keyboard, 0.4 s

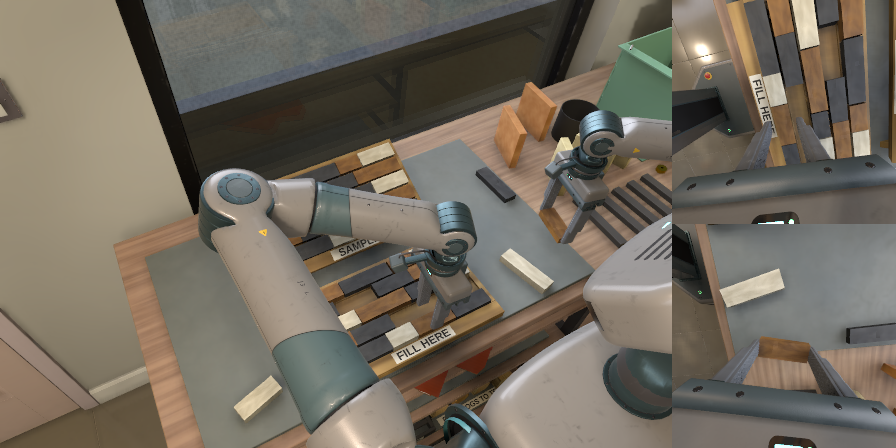R 490 880 734, 0 100 0, -22 0 98, 88. L 170 872 501, -1 100 0, -38 0 93, 46. Base. Camera 957, -2 77 64, 100 2 0

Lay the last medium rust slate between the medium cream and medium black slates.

R> a58 r3 s36 e17 x10 L> a83 r3 s26 e15
